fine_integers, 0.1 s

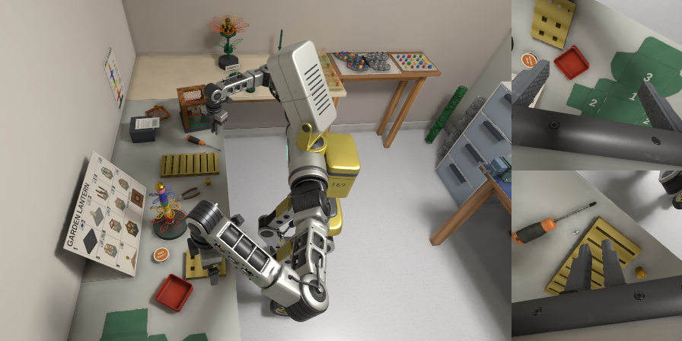R 407 -312 957, 0 1 -100, -85 52 1, 14. L 335 396 1140, 0 0 -100, -33 94 0, 110. Base. Camera 242 752 1925, -2 -65 -76, -100 -3 5
40746,-31170,95675,-15402,27371,105,1414,33468,39613,113991,-5297,30924,-52,11000,0,0,0

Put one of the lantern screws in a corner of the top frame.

41507,-31391,95009,-13149,28518,103,1414,33474,39616,113987,-5297,30926,-52,11000,0,3,0
